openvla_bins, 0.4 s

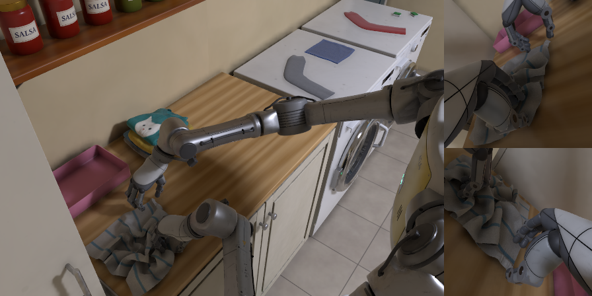R -221 158 1150, -11 70 71, -72 44 -54, 48, tips 13 19 134, 25 83 135, 7 83 135, -11 84 132. L -138 267 1047, -13 74 66, 92 34 -19, 24, tips 15 -31 134, 25 -70 135, 6 -71 135, -11 -66 131. Base. Camera 915, 0 -75 -67

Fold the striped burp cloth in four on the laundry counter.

128 134 133 128 128 128 118 128 128 128 128 128 128 128 128 128 128 128 128 128 128 128 128 128 128 60 128 128 128 128 128 128 128 128 128 128 128 128 128 128 128
